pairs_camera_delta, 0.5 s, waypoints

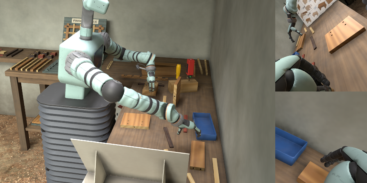R 246 204 1535, 10 68 72, 98 4 -17, 81, tips 13 -7 104, 18 87 105, 3 87 105. L 80 -9 1961, -1 93 38, -22 -37 90, 0, tips 13 -34 104, 18 -45 105, 3 -45 106. Base. Camera 893, 2 -91 -41

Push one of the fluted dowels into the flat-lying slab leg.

R: position x=+37 y=+44 z=-62 rotation rx=+2.3 ry=+0.2 rz=+2.5 thumb thumb_x=+0 thumb_y=+0 thumb_z=+0 index index_x=+0 index_y=+0 index_z=+0 middle middle_x=+0 middle_y=-1 middle_z=-1 | L: position x=-22 y=+52 z=-103 rotation rx=-1.4 ry=+3.8 rz=+1.5 thumb thumb_x=+0 thumb_y=-5 thumb_z=-2 index index_x=+0 index_y=+3 index_z=-1 middle middle_x=+0 middle_y=+3 middle_z=-1 | base forward=+0 left=+0 turn_left=+0.0
